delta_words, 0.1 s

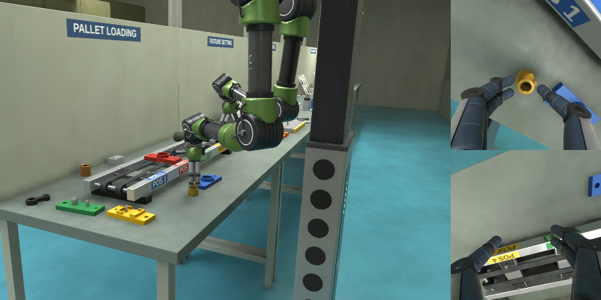R 33 359 1791, 0 100 0, -57 0 -82, 80, tips 0 -49 145, 12 48 147, -12 48 147. L -105 470 1379, 0 100 0, -17 0 99, 36, tips 0 27 146, 12 -26 147, -12 -26 147. Base. Camera 525, 1 24 97, 100 -3 0

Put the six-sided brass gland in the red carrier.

R right 0 open 1t500499500i500500500m500500500 L down 11 tipaway 0 close 9t500494500i500505500m500505500 B500500500
